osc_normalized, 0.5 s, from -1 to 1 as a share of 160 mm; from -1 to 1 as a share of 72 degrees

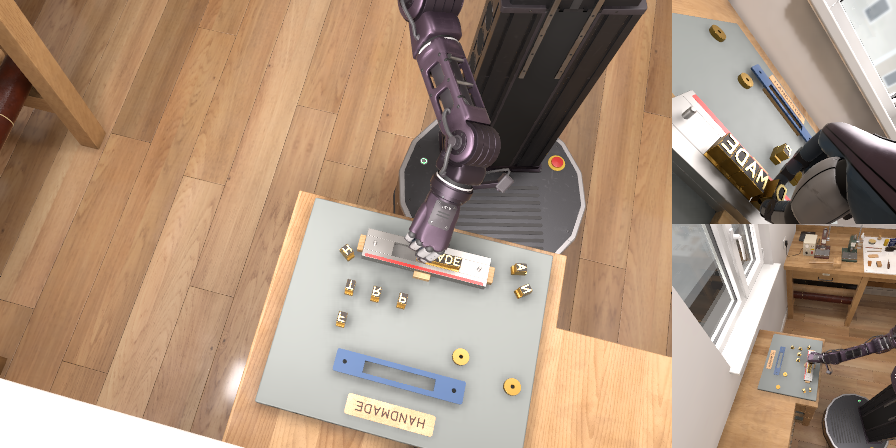R 396 -285 66, 9 -24 -96, 95 -25 16, 7, tips 13 25 104, 13 50 106, 5 38 53, -9 36 47, -18 35 43. Base. Camera 722 -423 1071, -35 0 -94, -2 100 0

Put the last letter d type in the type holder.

[0.021, -0.002, -0.040, 0.020, 0.098, -0.001, 1.00, -0.009, -0.003, 0.004, 0.000, 0.000, 0.000, 0.000, 0.000, 0.000, 0.000, 0.000, 0.000, 0.000, 0.000, 0.000, 0.000, 0.000, 0.000]
